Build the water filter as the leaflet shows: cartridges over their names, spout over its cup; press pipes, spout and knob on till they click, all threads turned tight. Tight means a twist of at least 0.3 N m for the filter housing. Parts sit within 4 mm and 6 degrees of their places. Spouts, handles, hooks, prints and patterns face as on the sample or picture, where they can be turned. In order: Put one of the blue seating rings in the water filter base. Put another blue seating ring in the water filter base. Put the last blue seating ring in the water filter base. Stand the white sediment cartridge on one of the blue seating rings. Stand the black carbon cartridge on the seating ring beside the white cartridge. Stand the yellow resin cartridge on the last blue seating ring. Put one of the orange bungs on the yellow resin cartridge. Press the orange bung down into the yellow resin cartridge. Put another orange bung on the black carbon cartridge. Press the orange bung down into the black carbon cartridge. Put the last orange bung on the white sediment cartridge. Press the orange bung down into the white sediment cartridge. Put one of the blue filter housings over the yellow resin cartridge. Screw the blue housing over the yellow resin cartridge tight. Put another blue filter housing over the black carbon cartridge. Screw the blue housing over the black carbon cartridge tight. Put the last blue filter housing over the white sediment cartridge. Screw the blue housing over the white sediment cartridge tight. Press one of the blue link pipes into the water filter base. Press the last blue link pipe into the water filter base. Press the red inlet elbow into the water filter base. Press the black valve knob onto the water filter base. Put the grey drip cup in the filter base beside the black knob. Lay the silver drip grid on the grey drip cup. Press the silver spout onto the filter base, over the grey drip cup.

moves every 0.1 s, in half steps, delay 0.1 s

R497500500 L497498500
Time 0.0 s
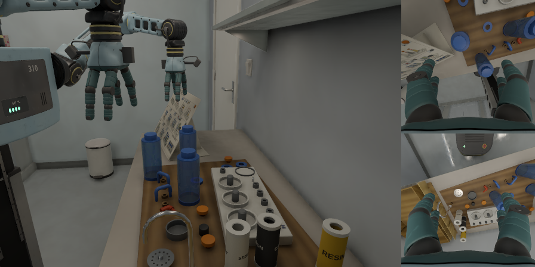C518 R456526386500600500514500599112t519434631i519566631m481566631r481434631e418485320 L481536483500600500487500401112t519566631i519434631m481434631r481566631e415473522

R499494499 L497494500
R499484499e501486501 L497484500e503486497
R497474497e500476500 L497474497e503474497
R496474498e500474500 L497474497e503472497
hold
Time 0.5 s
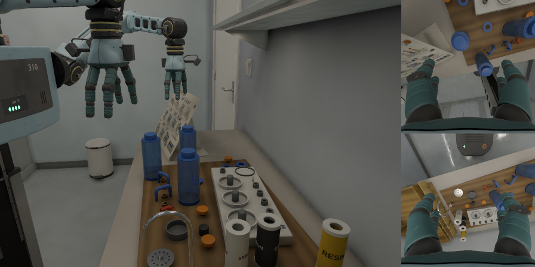C518 R457524386500600500514500599112t519434631i519566631m481566631r481434631e418483321 L481534483500600500487500401112t519566631i519434631m481434631r481566631e415471522

hold
hold
L497498500
hold
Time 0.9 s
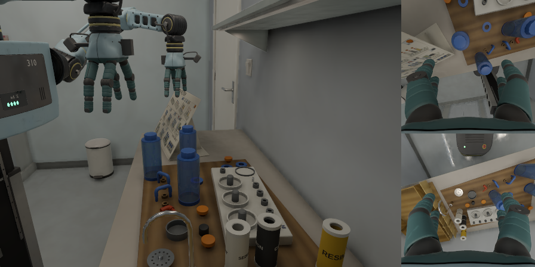C518 R456522386500600500514500599112t519434631i519566631m481566631r481434631e418481321 L481533483500600500487500401112t519566631i519434631m481434631r481566631e415469522

hold
hold
B500501503
B501502510
B501504520
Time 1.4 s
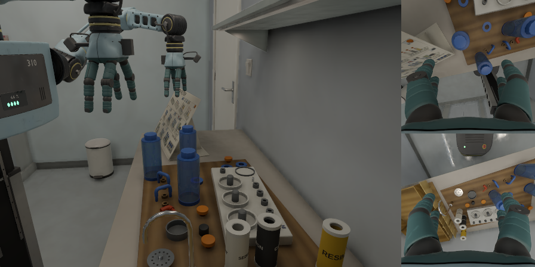C518 R456522386500600500513500599112t519434631i519566631m481566631r481434631e418481321 L481532483500600500487500401112t519566631i519434631m481434631r481566631e415469522

B502506530
B503507539
B503509546
B503511554
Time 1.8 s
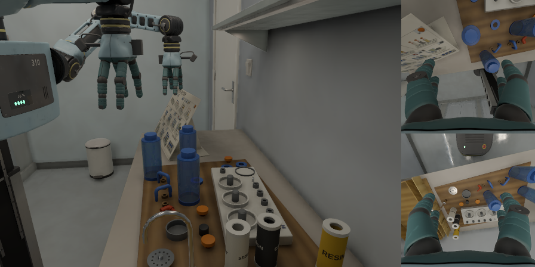C518 R460522396500600500505500600112t519434631i519566631m481566631r481434631e427481328 L476532495500600500495500400112t519566631i519434631m481434631r481566631e407469528

B504512561
B504513568
B504514573
B504515577
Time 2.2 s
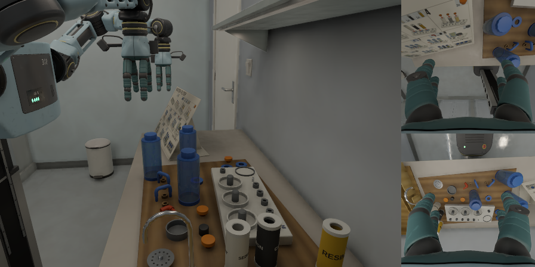C518 R464522418500600500488500599112t519434631i519566631m481566631r481434631e444481345 L464532518500600500512500401112t519566631i519434631m481434631r481566631e390469540

B505516581
B505517583
B505517585
B505517586
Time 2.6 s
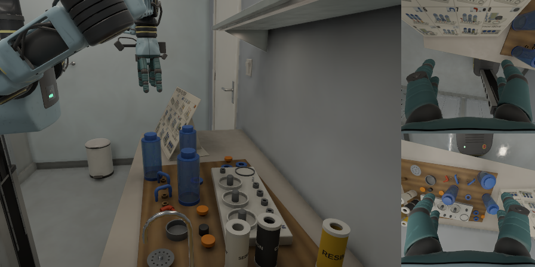C518 R464522449500600500466500594112t519434631i519566631m481566631r481434631e461481373 L440532546500600500534500406112t519566631i519434631m481434631r481566631e364469550

B505517585
B505517583
B505516581
B504515578
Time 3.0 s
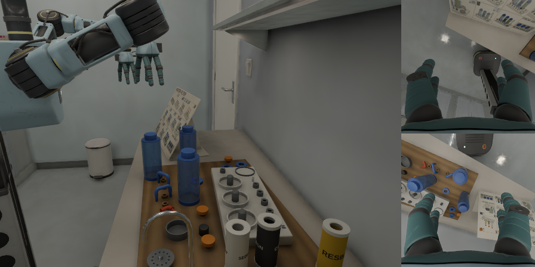C518 R456522480500600500444500583112t519434631i519566631m481566631r481434631e472481407 L409533569500600500556500417112t519566631i519434631m481434631r481566631e334469554

B504514573
B504513567
B504512561
B503511554
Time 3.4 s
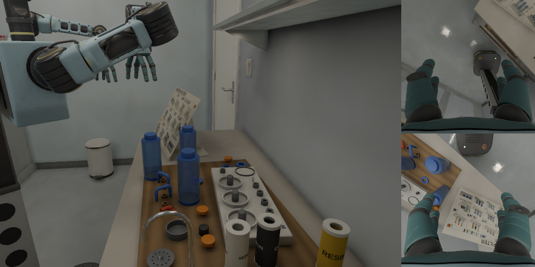C518 R443522506500600500427500569112t519434631i519566631m481566631r481434631e474481437 L378533582500600500573500431112t519566631i519434631m481434631r481566631e309469551

B503509547
B503507538
B502506529
B501504520
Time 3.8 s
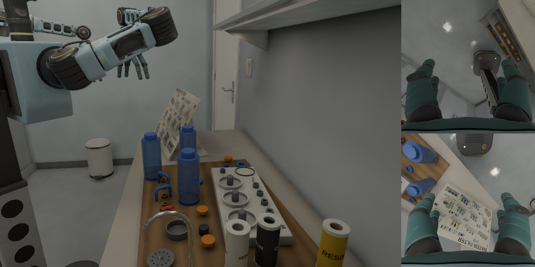C518 R432522520500600500419500558112t519434631i519566631m481566631r481434631e472481456 L357533587500600500582500442112t519566631i519434631m481434631r481566631e292469547

B501502511
hold
hold
hold
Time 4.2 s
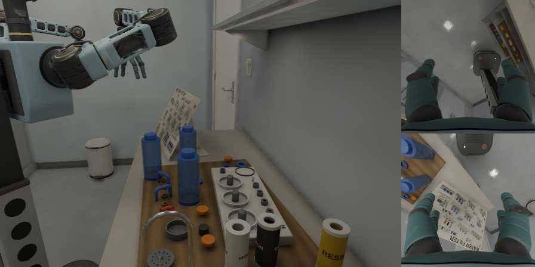C518 R429522524500600500416500555112t519434631i519566631m481566631r481434631e471481462 L351533588500600500584500445112t519566631i519434631m481434631r481566631e288469545

hold
hold
R518508478500502500500t500501500i500499500m500499500r500501500
R538518459t500506502i500491503m500491503r500509503
